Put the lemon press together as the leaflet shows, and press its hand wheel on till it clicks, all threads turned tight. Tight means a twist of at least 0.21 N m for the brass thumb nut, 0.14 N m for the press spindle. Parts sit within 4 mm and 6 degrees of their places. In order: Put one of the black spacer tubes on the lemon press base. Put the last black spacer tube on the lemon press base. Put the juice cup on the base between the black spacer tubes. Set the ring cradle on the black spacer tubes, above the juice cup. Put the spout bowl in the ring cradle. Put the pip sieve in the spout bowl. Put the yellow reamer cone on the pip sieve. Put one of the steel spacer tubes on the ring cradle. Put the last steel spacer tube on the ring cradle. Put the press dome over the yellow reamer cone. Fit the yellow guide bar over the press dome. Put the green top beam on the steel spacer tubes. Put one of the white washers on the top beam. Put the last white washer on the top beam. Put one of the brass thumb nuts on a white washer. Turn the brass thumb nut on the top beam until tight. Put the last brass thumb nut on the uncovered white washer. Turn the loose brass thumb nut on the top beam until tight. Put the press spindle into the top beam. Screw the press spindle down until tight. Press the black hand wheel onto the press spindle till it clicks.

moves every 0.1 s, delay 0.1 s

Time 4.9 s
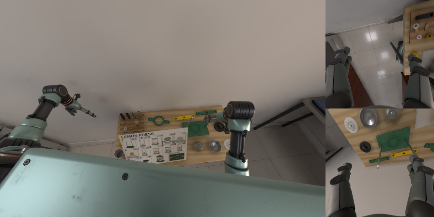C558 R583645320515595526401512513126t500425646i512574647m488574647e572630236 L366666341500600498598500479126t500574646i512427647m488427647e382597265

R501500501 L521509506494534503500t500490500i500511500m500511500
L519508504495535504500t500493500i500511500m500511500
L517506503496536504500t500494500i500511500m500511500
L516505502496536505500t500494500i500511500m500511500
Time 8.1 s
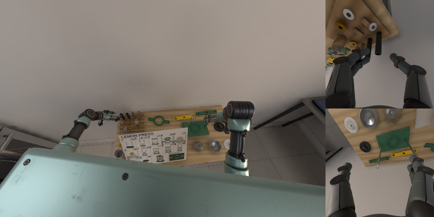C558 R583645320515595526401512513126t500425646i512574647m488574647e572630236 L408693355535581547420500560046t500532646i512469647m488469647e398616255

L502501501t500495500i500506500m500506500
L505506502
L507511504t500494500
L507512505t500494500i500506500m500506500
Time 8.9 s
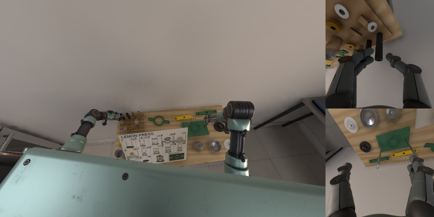C558 R583645320515596526401512513126t500425646i512574647m488574647e572630236 L411701359535581547420500560026t500522646i512479647m488479647e405619261

L503505503t500495500i500506500m500506500
L502502501t500495500i500506500m500506500
Lt500495500i500506500m500506500
Lt500497499i500503499m500503499
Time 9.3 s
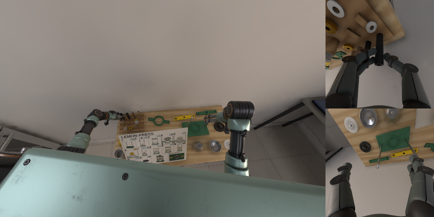C558 R583645320515596526401512513126t500425646i512574647m488574647e572630236 L412704361535581547420500560014t500517646i512485647m488485647e407619264

Lt500491496i500507497m500507497
Lt500485493i500511495m500511495
Lt500483492i500512495m500512495
Lt500483493i500513495m500513495
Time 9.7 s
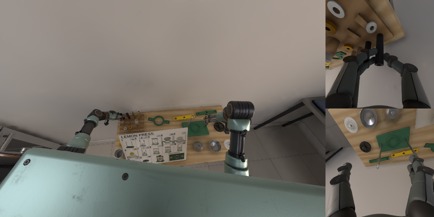C558 R583645320515596526401512513126t500425646i512574647m488574647e572630236 L412704361535581547420500560012t500515646i512487647m488486647e407619264

Li500512495
Lt500484493m500514494
hold
L501497499
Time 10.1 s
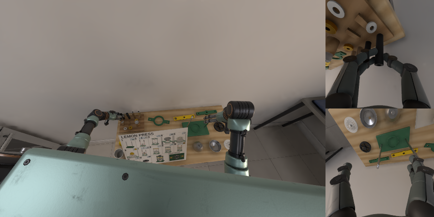C558 R583645320515596526401512513126t500425646i512574647m488574647e572630236 L412704361535581547420500560011t500515645i512487646m488487647e408619264

hold
hold
hold
L500478499
L502457499500499500500
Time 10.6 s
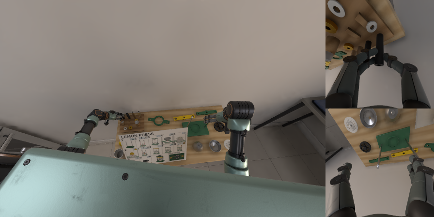C558 R583645320515596526401512513126t500425646i512574647m488574647e572630236 L413703361535581547420500560011t500515645i512487646m488487647e407619264

L509450501499499500500
L517452504498499500500
L526457507498499500500i500513495m500511495
L534460510497499501500
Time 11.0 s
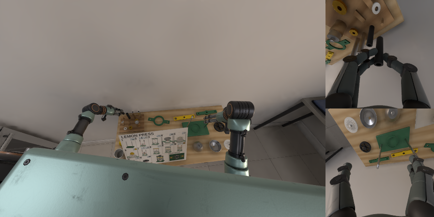C558 R583645320515595526402512513126t500425646i512574647m488574647e572630236 L416684362534582546419500559009t500514645i512487646m488488646e401617258

L540465513497499501500
L542470513497498501500
L544470512497498501500
L544470510498499501500
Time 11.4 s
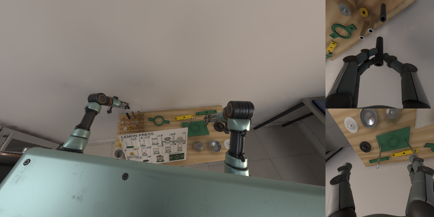C558 R583645320515596526402512513126t500425646i512574647m488574647e572630236 L432669367531584544418501557009t500514645i512487647m488488646e408620262

L544470508498499501500
L542472506497499500500
L535477504498499500500
L527483503
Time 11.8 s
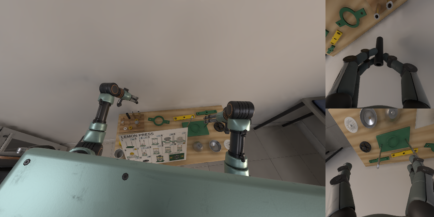C558 R583645320515596526402512513126t500425646i512574647m488574647e572630236 L451656371530586541416503555009t500514645i512487647m488488646e424624270

L515491501
L504496499500500500500
hold
hold
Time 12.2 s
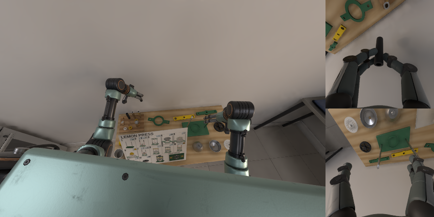C558 R583645320514596526401511513126t500425646i512574647m488574647e571630236 L458652372529587540416503554009t500514645i512487647m488488646e431624273

hold
hold
L500500499
hold
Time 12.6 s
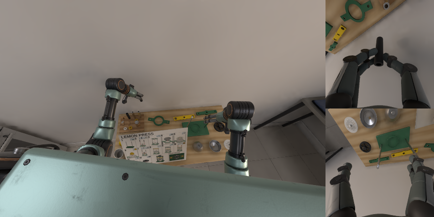C558 R583645320515596526401512513126t500425646i512574647m488574647e572630236 L458652372529587540416503554009t500514645i512487647m488488646e432624273

hold
hold
B499498497
B497493487
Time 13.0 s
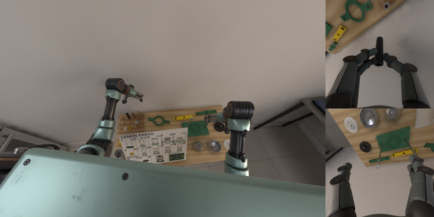C558 R583645320515596526401512513126t500425646i512574647m488574647e572630236 L458652372529587540416503554009t500514645i512487647m488488646e432624273

B493485472
B490477459
B486470447
B483465437
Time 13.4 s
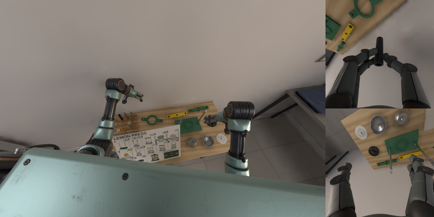C558 R584645319515596526402512513126t500425646i512574647m488574647e572629237 L459652371529587540416503554009t500514645i512487647m488488646e431624271

B482462431
B481461429
L497500499 B480460428
B482463432
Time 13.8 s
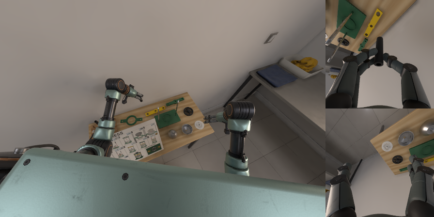C558 R583645319514596526401511513126t500425646i512574647m488574647e569630238 L458652372529587540416503554009t500514645i512487647m488488646e427624271

B484466438
B487472448
B489477458
B493485472
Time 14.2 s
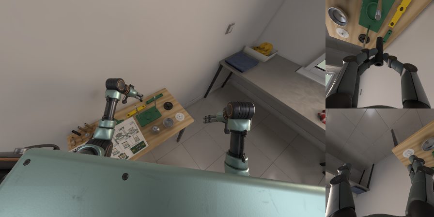C558 R583646320514596526401511513126t500425646i512574647m488574647e571630236 L458652372529587540416502554009t500514645i512487647m488488646e430624273

B496493486
hold
hold
hold
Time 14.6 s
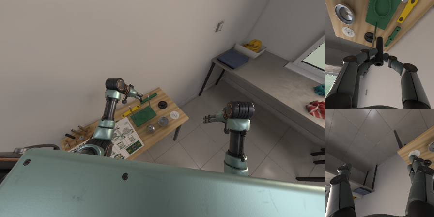C558 R583645320514596526401511513126t500425646i512574647m488574647e571630237 L458652372529587540416503554009t500514645i512487647m488488646e431624273

Lm500510496
hold
hold
hold
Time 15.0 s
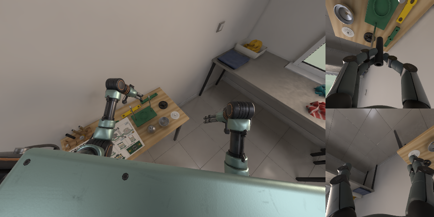C558 R583645320515596526401512513126t500425646i512574647m488574647e572630236 L458652372529587540416503554009t500514645i512487647m488488646e431624273

hold
hold
L508485504
L518472510499499501500
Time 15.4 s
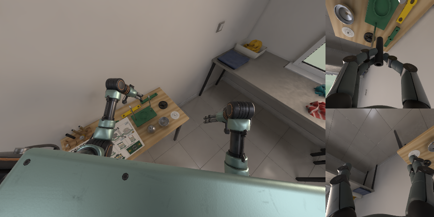C558 R583645320515596526401512513126t500425646i512574647m488574647e572630236 L459652372529587540416503554009t500514645i512487647m488488646e432624273

L527472515498499501500
L531479517498499501500
L526491514498499501500
L516501508
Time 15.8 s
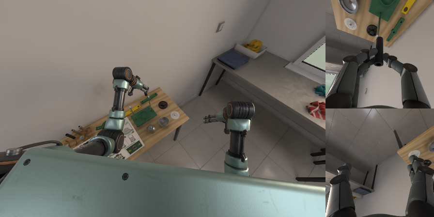C558 R583645320515596526401512513126t500425646i512574647m488574647e571630236 L470642379527588539415503553009t500514645i512487647m488488646e443621282

L507502503
L501500500
hold
hold
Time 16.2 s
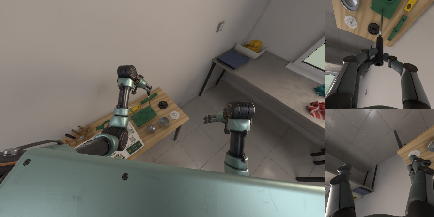C558 R583645320515596526401512513126t500425646i512574647m488574647e572630236 L473643381527589538415503553009t500514645i512487647m488488646e448619285

hold
hold
L500499498498500503500
L500500497497500505500
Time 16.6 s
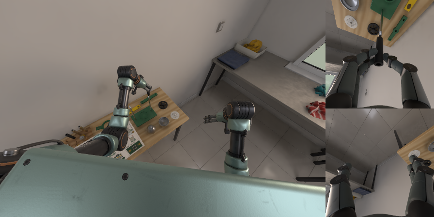C558 R583645320515596526401512513126t500425646i512574647m488574647e572630236 L473643381527588538415503553009t500514645i512487647m488488646e448619285

L501501498498499504500
L501503499
L500504499500500500500i500514494
L499504498
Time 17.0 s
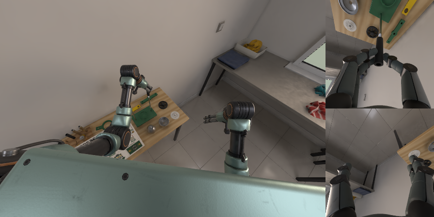C558 R583645320514596526401512513126t500425646i512574647m488574647e571630236 L473644381522591535415501552009t500514645i512487647m488488646e451618286

L499504499
L499504499
L499504499
L500504499
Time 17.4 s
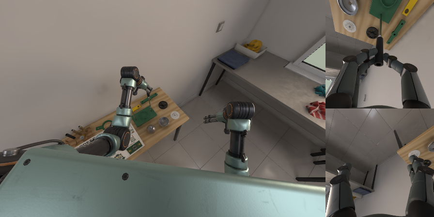C558 R583645320515596526401512513126t500425646i512574647m488574647e572630236 L473647381522591535415501552009t500514645i512487647m488488646e451619285

L500504498
L500504498
L500504499
L500504499
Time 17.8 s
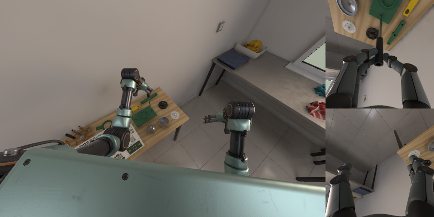C558 R583645320514596526401512513126t500425646i512574647m488574647e572630236 L473649381522591535415501552009t500514645i512487647m488488646e450619284

L500505499
L499504499
hold
hold
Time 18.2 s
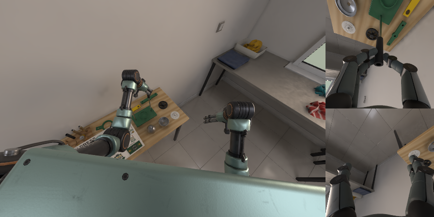C558 R583645320515596526401512513126t500425646i512574647m488574647e572630236 L473651381522591535415501552009t500514645i512487647m488488646e450619284

L500499499
hold
L500501499i500513495m500512495
L500515499
L500531498
L499537498
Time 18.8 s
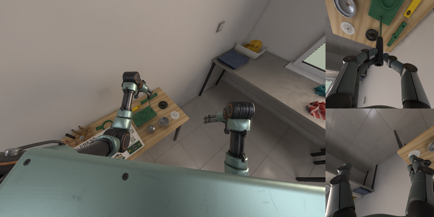C558 R583645320514596526401512513126t500425646i512574647m488574647e572630236 L473656381522591535415501552009t500514645i512487647m488488646e450620283

L499538499
L500538499
L500538499
L500537499
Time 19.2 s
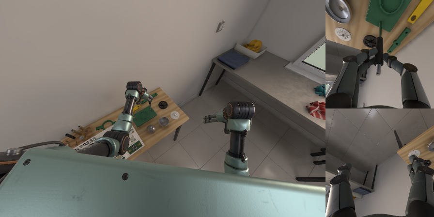C558 R583645320515596526401512513126t500425646i512574647m488574647e572630236 L473673381522591535415501552009t500514645i512487647m488488646e450621281

L500538498
L500537499
L499536499
L499534499
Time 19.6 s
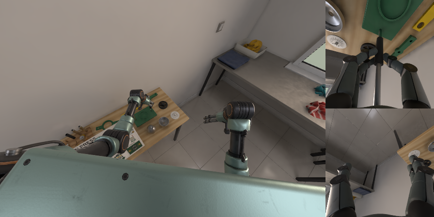C558 R583645320515596526401512513126t500425646i512574647m488574647e572630236 L473691381522591535415501552009t500514645i512487647m488488646e450620282

L500529499
L500518499
L500509498
hold
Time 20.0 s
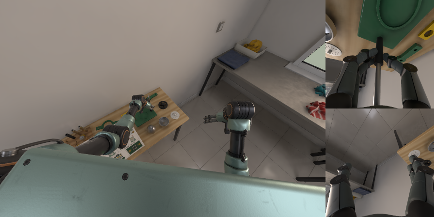C558 R583645320515596526401512513126t500425646i512574647m488574647e572630236 L473702381522591535415501552009t500514645i512487647m488488646e450618287

hold
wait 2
Lt500492497i500506498m500506498
L498499496t500499500i500501500m500501500
L491494485t500502500i500498500m500499500
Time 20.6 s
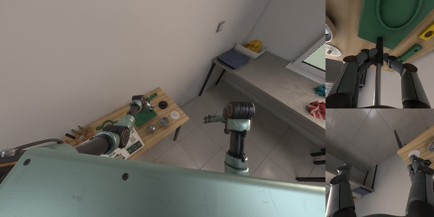C558 R583645320515596526401512513126t500425646i512574647m488574647e572630236 L473702381522591535415501552009t500514645i512487647m488488646e450617287

L484488476t500503500i500497500m500497500
L483479476t500503500i500495500m500498499
L487468486t500508500i500491500m500493500
L488460493t500507500i500491500m500491500
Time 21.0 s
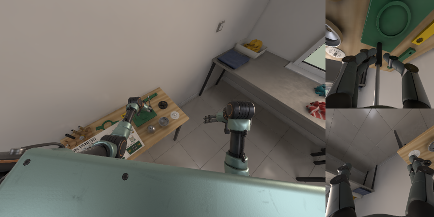C558 R583645320514596526401511513126t500425646i512574647m488574647e572630236 L468697373522591535415501552015t500517645i512485647m488485647e446624275

L486453498t500506500
L482454501500499499500
L477461503501499499500i500499500
L472473506501499499500
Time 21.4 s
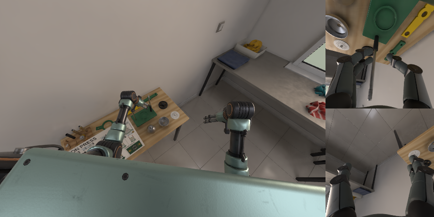C558 R583645320514596526401511513126t500425646i512574647m488574647e572630236 L462679372522591536414501551031t500524646i512476647m488477647e441626271

L469486508501499499500
L463501512502498499500
L458513513502498499500
L457522509502498499500
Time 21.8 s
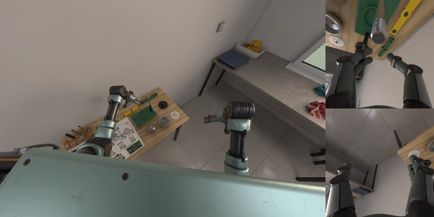C558 R583645320514596526401511513126t500425646i512574647m488574647e572630236 L448673376523590538413501550032t500525646i512476647m488476647e429623274

L459528503503498499500
L464530493503498499500
L471528482503498499500
L478525470502498499500
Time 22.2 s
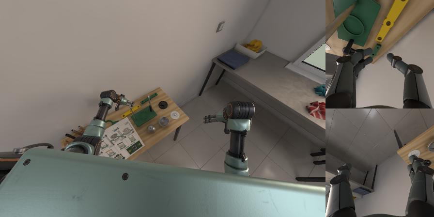C558 R583645320515596526401512513126t500425646i512574647m488574647e572630236 L431684377523588542412501547032t500525646i512476647m488476647e419621274

L482523461502498499500
L488518461
L493512468
L497505482
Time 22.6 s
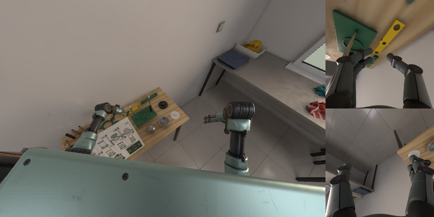C558 R583645320515596526401512513126t500425646i512574647m488574647e572630236 L423695363523586545411501545032t500525646i512476647m488476647e412622261

hold
hold
hold
hold
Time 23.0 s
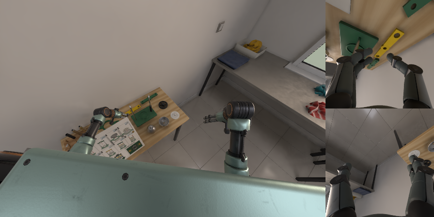C558 R583645320515596526401512513126t500425646i512574647m488574647e572630236 L422696359524586545411501545032t500525646i512476647m488476647e410622257

L500499498
hold
L500499498
hold
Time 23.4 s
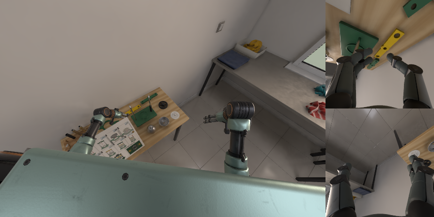C558 R583645320515596526401512513126t500425646i512574647m488574647e572630236 L422696359524586545411501545032t500525646i512476647m488476647e410622257

hold
B500501501
B501507510
B502518527
B502530544
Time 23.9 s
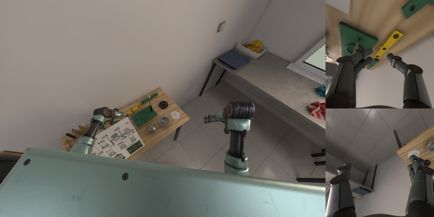C558 R583646320514596526401511513126t500425646i512574647m488574647e571630236 L421696359523586545411501545032t500525646i512476647m488476647e409622257

B503538555
B503541559
B503539556
B502533548
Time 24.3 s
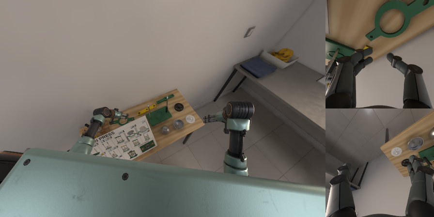C558 R583645320515596526401512513126t500425646i512574647m488574647e571630236 L421697358524586544411501545032t500525646i512476647m488476647e410622256

B501521531
B500509514
R508501497
hold
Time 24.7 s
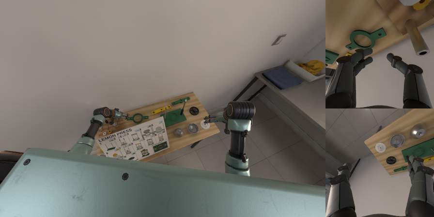C558 R585645320515595526402512513126t500425646i512574647m488574647e576629235 L424696358524586545411502545032t500525646i512476647m488476647e413623256

hold
hold
hold
hold
